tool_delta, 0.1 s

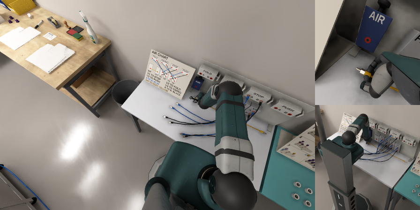R 317 996 544, -26 95 18, 58 0 81, 2, tips 18 34 106, 18 59 106, 7 43 65. Base. Camera 1846, 0 90 44, 100 0 0

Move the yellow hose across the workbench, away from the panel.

R512491484501500498498t501506498i501494499m500501498
